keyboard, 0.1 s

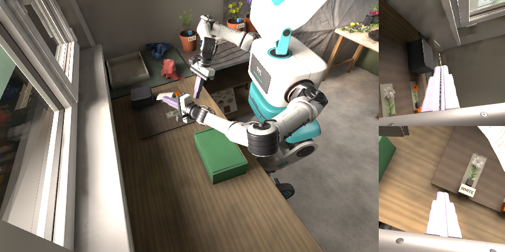R -28 674 832, -28 94 -19, -57 0 82, 0. L -178 636 779, -72 14 69, -1 -98 18, 0. Base. Camera 818, -7 73 68, 100 10 0

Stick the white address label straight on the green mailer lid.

L> d6 f2 s5 e1 x1
